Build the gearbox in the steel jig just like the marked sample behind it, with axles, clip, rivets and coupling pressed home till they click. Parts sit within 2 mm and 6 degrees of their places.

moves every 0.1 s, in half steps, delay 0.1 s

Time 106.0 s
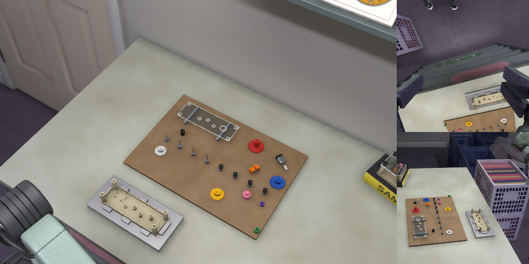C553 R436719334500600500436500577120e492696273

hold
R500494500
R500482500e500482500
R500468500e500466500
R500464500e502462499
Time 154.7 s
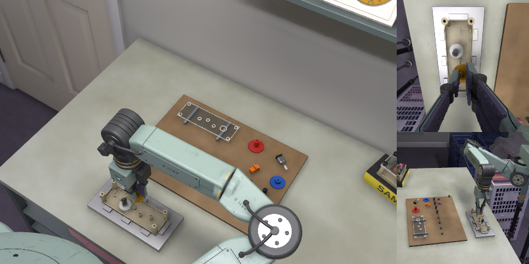C553 R463758401500600500555500584010e536703348

R496512499
hold
hold
hold
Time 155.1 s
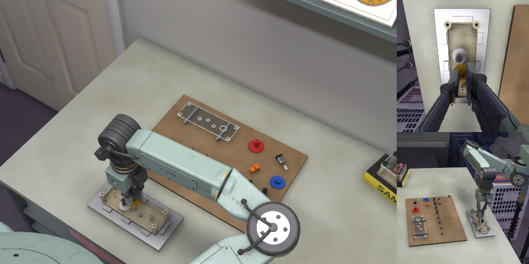C553 R461762400500600500555500584010e536705349

hold
R500502500
R500504500502500499500
R500510500
R500514500e503512503
R500510500
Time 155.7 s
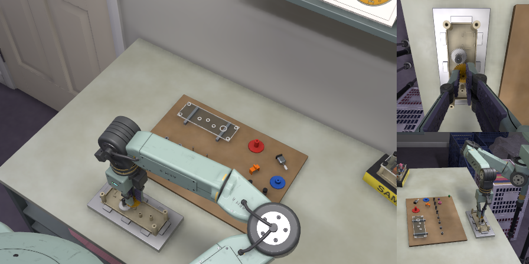C553 R461763400500600501555499584010e536705349

hold
R500500500
hold
R500502500
R500512500
R500522500
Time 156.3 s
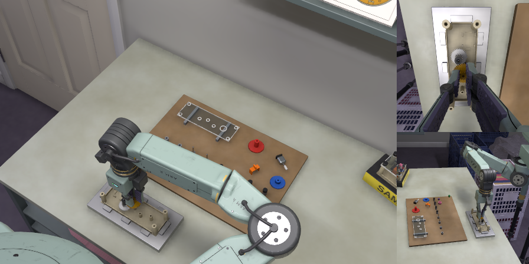C553 R461764400500600501555499584010e536707350

R500526500
R500526500
R500516500
hold
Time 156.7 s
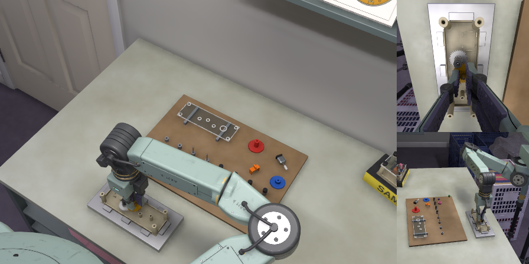C553 R461769400500600501555499584010e537708350

hold
R500500500500500500510
R500500500500500500506
hold
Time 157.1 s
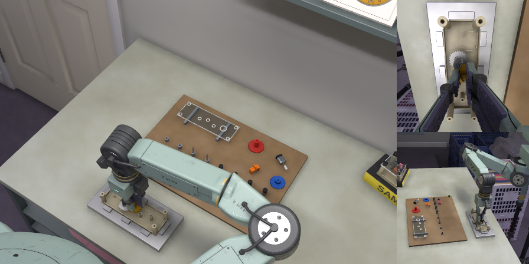C553 R461770400500600501555499584011e537709350

hold
R500496500
R500478500
R504456499500500500505
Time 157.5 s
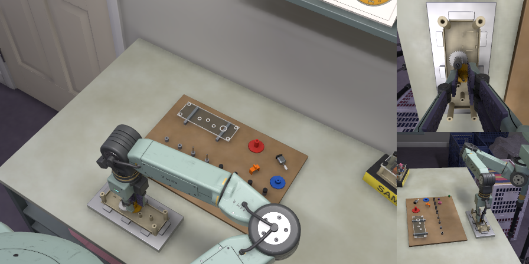C553 R461770400500600501555499584016e537709350

R524446496
R547446491
R577466487
R597488481
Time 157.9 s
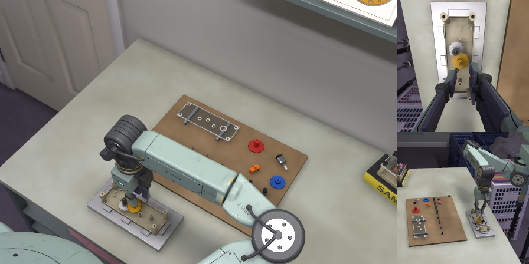C553 R468758399500600502555499584021e540706341

R604504479
R606508479
R607508481
R609508480
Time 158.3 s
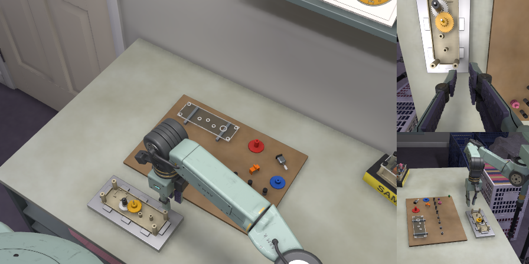C553 R487758395499600501555499584021e546710327

R609510480e510510423
R608510478e502494425
R604508479e499496436
R603508482499500498500
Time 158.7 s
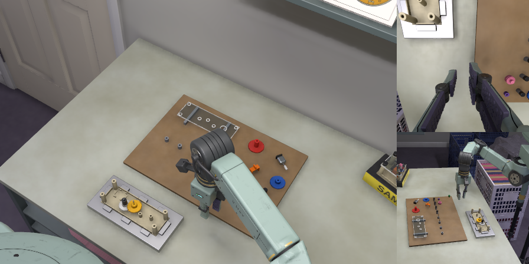C553 R510760391499600501555500584021e549713309

R593514483
R583520483
R567526488499500498500
R550532492
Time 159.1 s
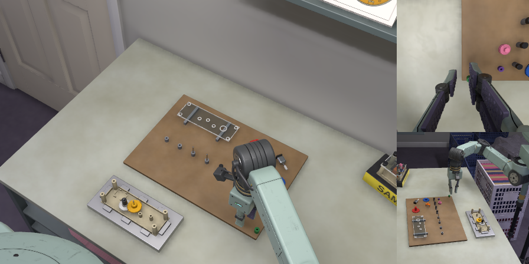C553 R531763387499600501555500584021e549717299

R530536496
R516532498
R504518499
R500506500
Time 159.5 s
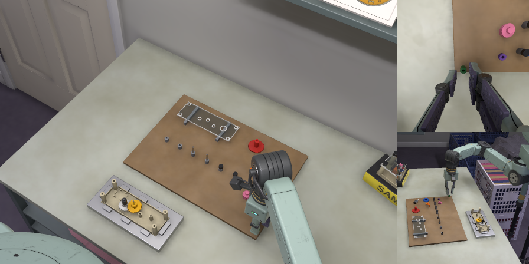C553 R538770386500600500555500584021e550721296

hold
R500500500498500501500
hold
hold
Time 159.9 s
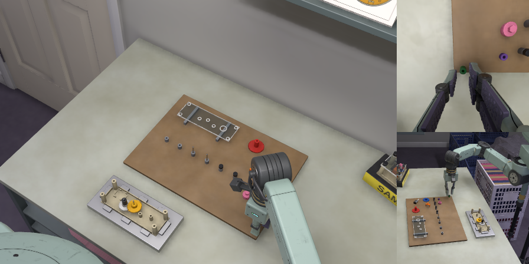C553 R539771386500600500555500584021e550721296

R498504501
R497508503
R497512503
R499512502
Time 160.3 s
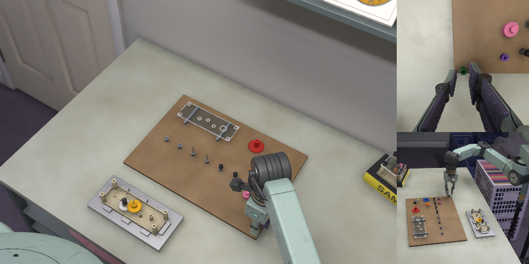C553 R538772386500600500555500584021e550721297

R500514500
R500514500
hold
hold
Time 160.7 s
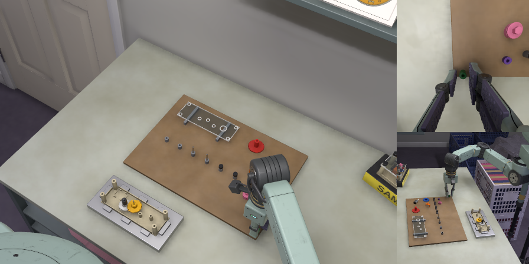C553 R538775386500600500555500584021e550723297

R500500500
hold
hold
R500500500500500500479
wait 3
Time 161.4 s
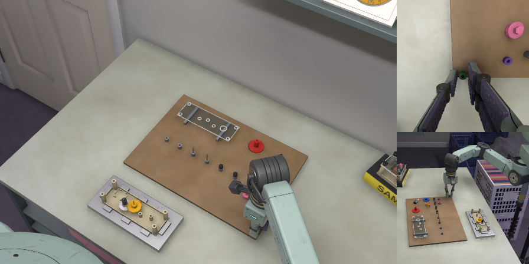C553 R538775386500600500555500584012e550723297

hold
hold
hold
hold
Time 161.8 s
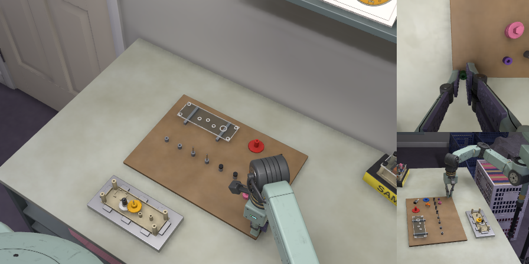C553 R538775386500600500555500584011e550723297

R500488500
R500466500
R492442500
R478424504
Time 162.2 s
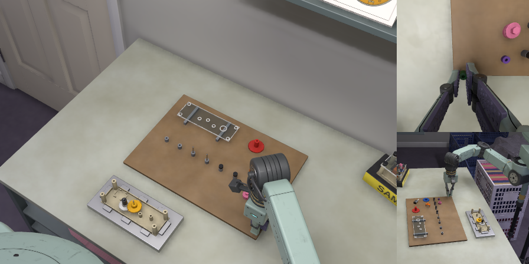C553 R538772386500600500555500584010e550721297

R455424508
R427438514
R405462518
R396484521
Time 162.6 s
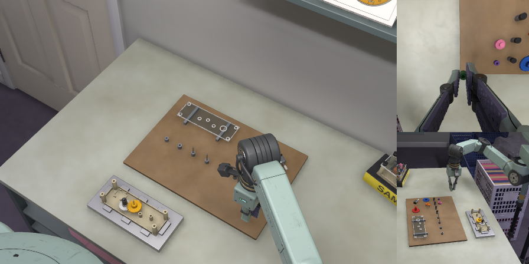C553 R529757388500600500555500584010e548712301

R390496522
R387500521
R389502520
R389500520
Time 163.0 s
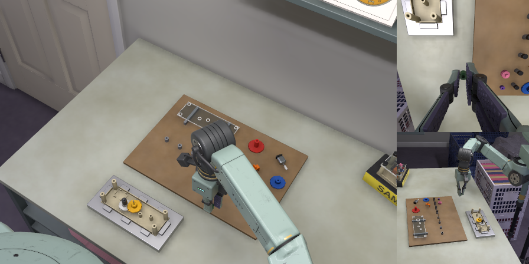C553 R506755392501600500555500584010e547707313

R391500520
R391500520
R398502520e471486583
R405506518e477516587
